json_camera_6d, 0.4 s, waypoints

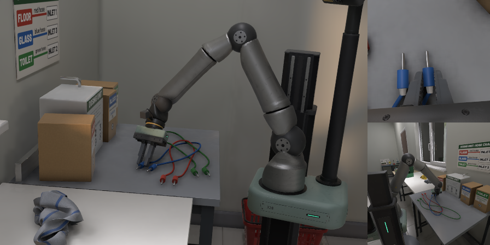R -140 136 1617, -27 92 -27, -92 -17 36, 16. Base. Camera 615, 6 -96 -28
{"arm": {"position": [-0.140, 0.136, 1.617], "rotation": [-0.286, -0.350, -0.892, -0.918, -0.167, 0.360], "gripper": 0.016}, "base": [0.000, 0.000, 0.000]}

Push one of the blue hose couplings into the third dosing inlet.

{"arm": {"position": [-0.161, 0.068, 1.634], "rotation": [-0.549, -0.415, -0.726, -0.704, -0.239, 0.669], "gripper": 0.000}, "base": [0.000, 0.000, 0.000]}
